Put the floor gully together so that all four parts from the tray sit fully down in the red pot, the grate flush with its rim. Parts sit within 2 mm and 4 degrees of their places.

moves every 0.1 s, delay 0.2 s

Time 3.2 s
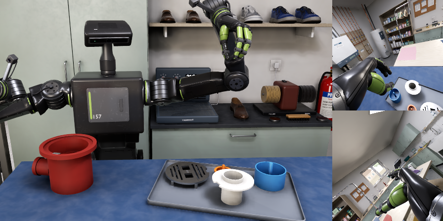C517 R371542440537486408409472468096t515488623i521606624m504606625r487607622l472604602e319597516 L550528471496590457444533576022t515472624i524435626m507435625r490459566l479461560e569557538

R490499502e497495507 L508513494505507485500
R495499501500502500500e498497503 L510516493504509486500
L512519492504511487500
R499499501 L514521492503513489500
L515523491503515491500
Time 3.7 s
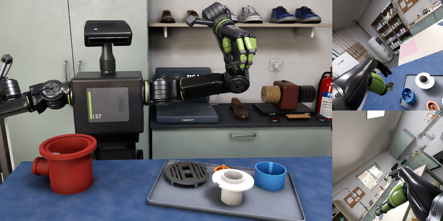C517 R365542441531486406407472474096t515488623i521606624m504606625r487607622l472604602e315594522 L556536468518592466465538585022t515472624i524435626m507435625r490459566l479461560e570559540

L516523491503516493500
L516524491503516493500
L516524491504517494500
L516524491504517495500
L516524491505516497500
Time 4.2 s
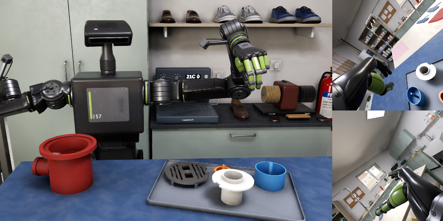C517 R365542441531486406407472474096t515488623i521606624m504606625r487607622l472604602e315593523 L564550463523591466497535594022t515472624i524435626m507435625r490459566l479461560e574568548

L515524491507516500500
L514523491509516501500
L513523491510515501500
L512524491511514501500
L511525492511514500500
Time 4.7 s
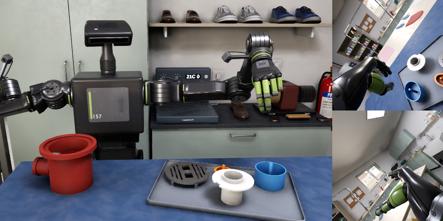C517 R365542441531486406407472474096t515488623i521606624m504606625r487607622l472604602e315593523 L573564458516595473528522594022t515472624i524435626m507435625r490459566l479461560e575572549

L510527493509514498500
L509529494507514495500
R500499501 L507528496505513493500
L503525498502511493500
L501520500500508494500
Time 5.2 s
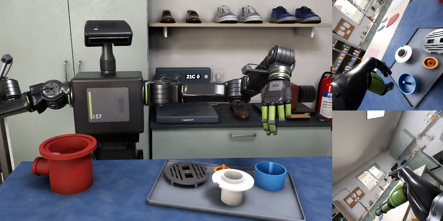C517 R365542441531486406407472474096t515488623i521606624m504606625r487607622l472604602e315593523 L579579454514598486552505585022t515472624i524435626m507435625r490459566l479461560e572572540

L500513501499505495500
L499507501
L500503501499501499500
hold
hold
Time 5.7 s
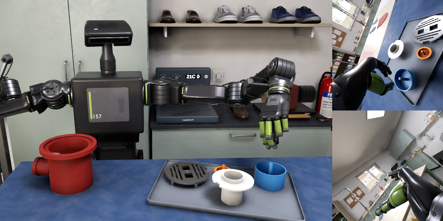C517 R365542441531486406407472474096t515488623i521606624m504606625r487607622l472604602e315594522 L580588453521597485561499579022t515472624i524435626m507435625r490459566l479461560e573575541

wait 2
L499499501
R499499501 L499498501
R498499502 L499497502
hold
R499499501
L499499500
hold
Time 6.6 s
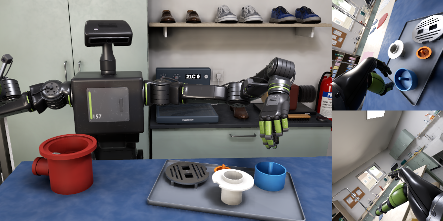C517 R365542441531486406407472474096t515488623i521606624m504606625r487607622l472604602e315593523 L580588453521596484562500579022t515472624i524435626m507435625r490459566l479461560e573575542

L499501500
L499504501
L499510500
L498517499500500501500
L498521498
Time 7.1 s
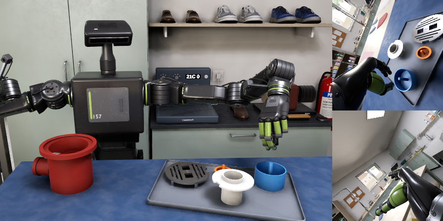C517 R365542441531486406407472474096t515488623i521606624m504606625r487607622l472604602e315593523 L580589453521596484562500579022t515472624i524435626m507435625r490459566l479461560e573576542

L498522498
L499520499
L499517500
L499512501500500500500
L499508501
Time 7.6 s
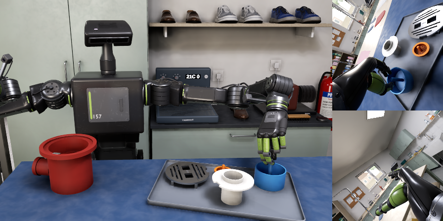C517 R365542441531486406407472474096t515488623i521606624m504606625r487607622l472604602e315593523 L579601452520597484562500579022t515472624i524435626m507435625r490459566l479461560e574579545

L499504501
L500502501
hold
hold
L499499500t500499500i500502499m500501500
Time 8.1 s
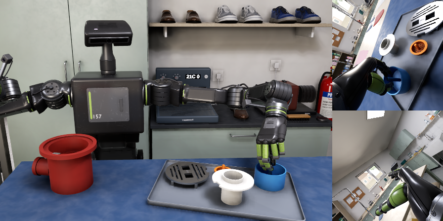C517 R365542441531486406407472474096t515488623i521606624m504606625r487607622l472604602e315593523 L579605452520597484562500579022t515472624i524435626m507435625r490459566l479461560e574580546

Lt500495500i500506499m500504500
hold
Lt500495500i500504500m500505500
Lt500496500i500503500m500505500
Lt500496500i500503500m500505500
Lt500495500i500504500m500505500
Lt500495500i500504500m500505500
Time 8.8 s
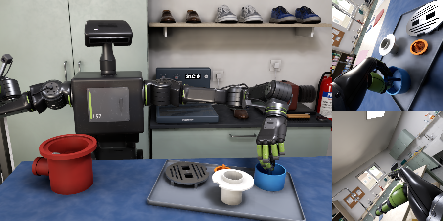C517 R365542441531486406407472474096t515488623i521606624m504606625r487607622l472604602e315593523 L579605452520597484562500579010t515466624i524441625m507440625r490459566l479461560e574580546

Lt500500499m499500500
Lt500495498i499501499m499502498r500500499l500500499
Lt501491497i499501499m500503498r500500497l500500497
Lt501492498l501500497
Lt500495499r500500497
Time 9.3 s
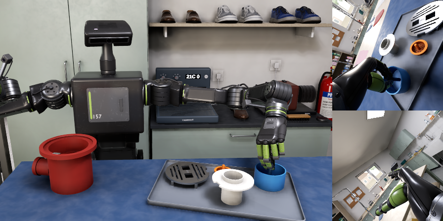C517 R365542441531486406407472474096t515488623i521606624m504606625r487607622l472604602e315593523 L579605452520597484562500579005t515464624i524444625m506443625r490459566l479461559e574580546

Lr500500497l501499498
hold
Lr500500497l500499498
L500498501t500495498r500499498
L500496501
L499491501r499499499l500500499
L499484500500501500500
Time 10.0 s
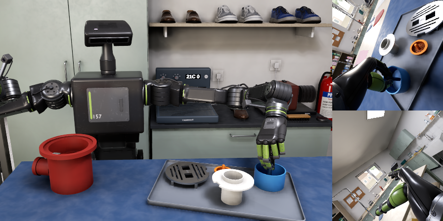C517 R365542441531486406407472474096t515488623i521606624m504606625r487607622l472604602e315593523 L579605452520597484562500579005t515463624i524443625m507443625r490459560l479460554e574580546

Re500501500 L497475501500504500500r499499499e498491492
L494466501500506500500t500494498i500503499
L484463501500507500500t500493498r500499499l500499499
L471465501500508500500r500500498
L460470501500509500500m499504498
